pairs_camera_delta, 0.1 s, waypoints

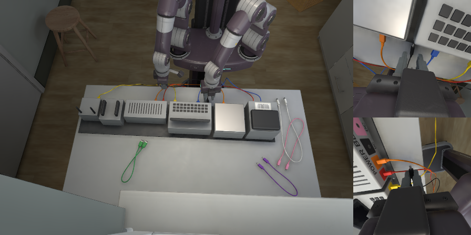R -63 -166 1239, 2 41 91, 6 -91 41, 10. L 166 -105 1236, 2 47 88, -100 5 0, 28. Base. Camera 1139, -2 -41 -91

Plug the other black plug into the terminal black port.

R: position x=+0 y=+0 z=+0 grip=-10 | L: position x=+1 y=+6 z=+13 rotation rx=+0.6 ry=-0.2 rz=+0.3 grip=-3 | base forward=+0 left=+0 turn_left=+0.0
